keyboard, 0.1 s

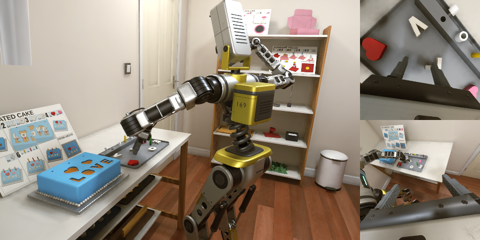R 286 41 1495, -77 62 -15, -15 5 99, 110. L -221 496 1208, -39 92 -7, -21 -1 98, 59. Base. Camera 527, 1 26 97, 100 -4 0

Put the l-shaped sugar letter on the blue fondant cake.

L> r9
